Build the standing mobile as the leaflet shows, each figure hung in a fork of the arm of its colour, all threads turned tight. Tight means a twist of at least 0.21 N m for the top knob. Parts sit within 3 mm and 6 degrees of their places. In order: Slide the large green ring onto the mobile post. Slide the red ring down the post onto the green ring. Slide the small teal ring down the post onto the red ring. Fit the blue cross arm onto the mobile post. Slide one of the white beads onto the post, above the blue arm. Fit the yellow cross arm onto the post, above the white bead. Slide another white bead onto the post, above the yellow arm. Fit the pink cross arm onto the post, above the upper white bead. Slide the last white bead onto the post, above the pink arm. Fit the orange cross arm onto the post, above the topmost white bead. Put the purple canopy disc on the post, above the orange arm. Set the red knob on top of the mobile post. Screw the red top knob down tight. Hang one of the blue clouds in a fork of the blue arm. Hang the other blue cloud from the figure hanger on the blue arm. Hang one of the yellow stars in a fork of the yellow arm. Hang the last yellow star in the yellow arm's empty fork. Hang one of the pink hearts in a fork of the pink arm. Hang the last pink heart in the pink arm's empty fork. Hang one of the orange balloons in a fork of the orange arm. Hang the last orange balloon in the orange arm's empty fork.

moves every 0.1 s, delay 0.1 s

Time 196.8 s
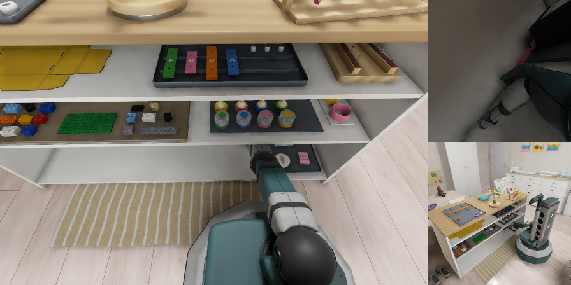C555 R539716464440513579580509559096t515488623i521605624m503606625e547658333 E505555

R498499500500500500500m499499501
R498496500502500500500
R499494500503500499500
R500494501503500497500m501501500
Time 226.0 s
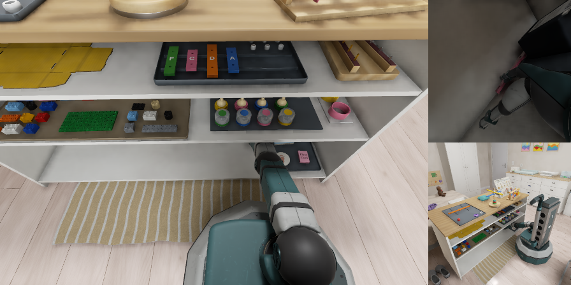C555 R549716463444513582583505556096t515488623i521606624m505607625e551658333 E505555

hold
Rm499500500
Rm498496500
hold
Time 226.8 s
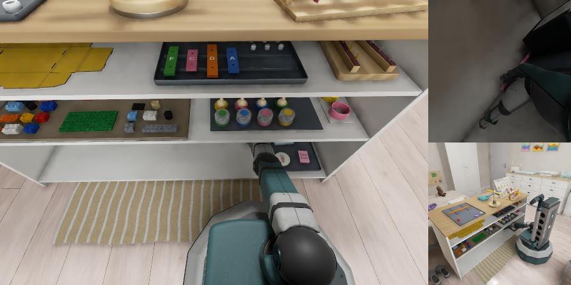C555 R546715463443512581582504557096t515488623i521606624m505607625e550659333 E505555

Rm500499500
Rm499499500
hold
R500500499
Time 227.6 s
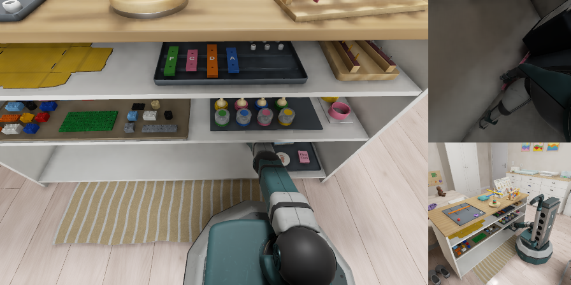C555 R545715463442511581582504558096t515488623i521606624m504607625e549657333 E505555

R500506499497500500500
R499506499497500500500
R499506499497500500500m498500499
R500506500
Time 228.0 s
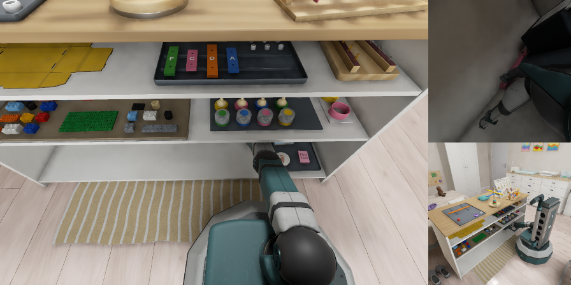C555 R545717462442513581582505558096t515488623i521606624m506606625e549657334 E505555

R500506500497500501500
Rm496501500
R500500500500500500500
Rm495502501
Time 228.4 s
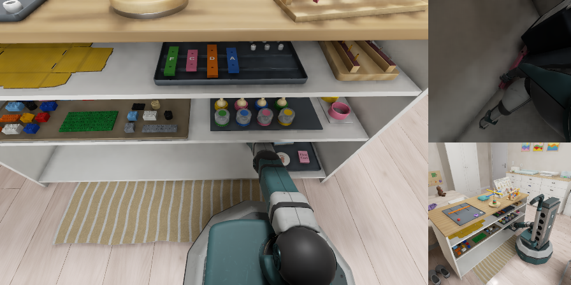C555 R545717463442515580582506557096t515488623i521606624m508605625e550657334 E505555

Rm494502501
Rm494503500
hold
hold
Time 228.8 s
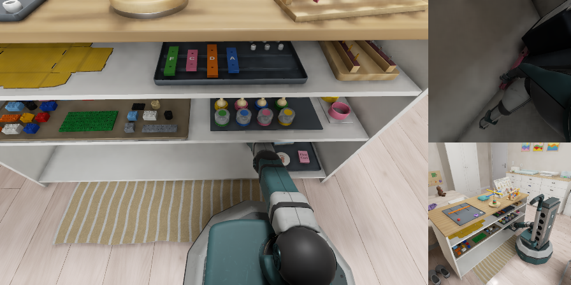C555 R545716463442514581582505558096t515488623i521606624m505605626e550657334 E505555

R499501500500500501500m495504499
R499499500501500501500
R499498500501500501500
R500497500502500501500m497504499
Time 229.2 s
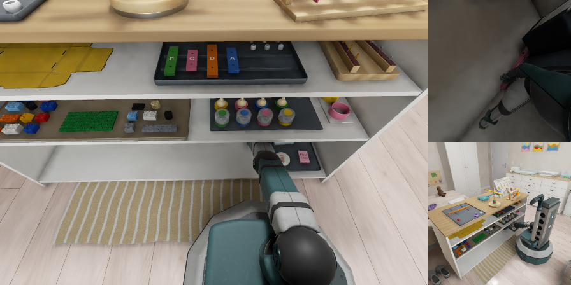C555 R545716463442513581582504558096t515488623i521606624m503605625e550657334 E505555

R500496500
R500496500502500500500
R500495501502500500500
R500498500m500500501
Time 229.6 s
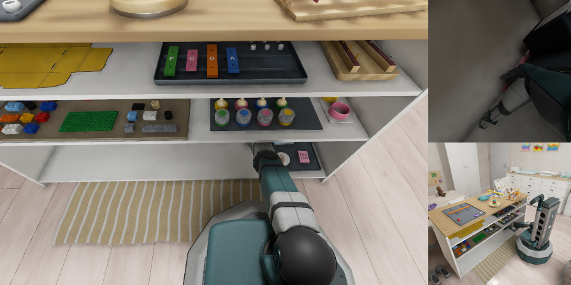C555 R545714463442511581582503558096t515488623i521606624m500609625e550657334 E505555

R500497500501500500500m501499501
R500497500501500500500m503498501
R500499500501500500500m504498500
hold
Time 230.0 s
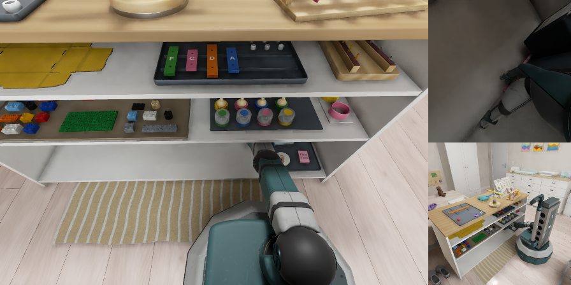C555 R545713462442509581582502558096t515488623i521606624m501608625e550656334 E505555

hold
hold
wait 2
R501500500
R502500500
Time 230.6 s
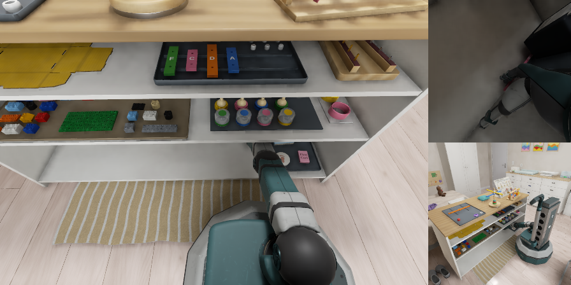C555 R545713463442509581582501558096t515488623i521606624m504607625e550657334 E505555

hold
hold
hold
B498500500
B494500500
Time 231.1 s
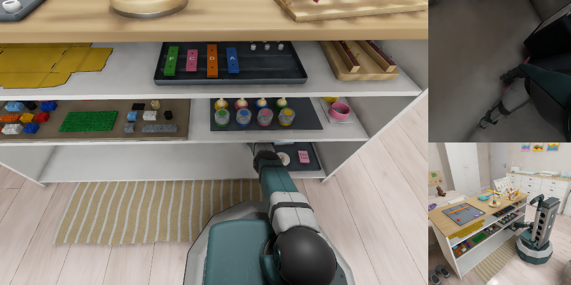C555 R545713463443509581582501558096t515488623i521606624m504607625e550657334 E505555

B492500500
hold
hold
hold
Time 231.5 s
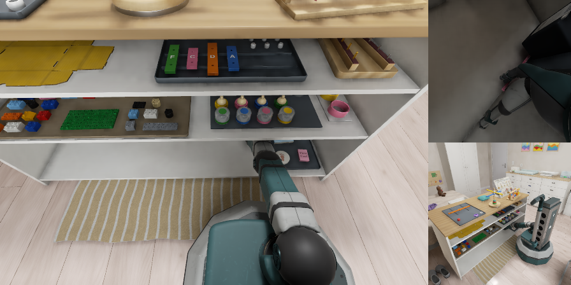C555 R545713463443509581582501558096t515488623i521606624m504607625e550657334 E505555

R500500500
R499503500499500501500
R498505500497500501500
R499505500497500501500
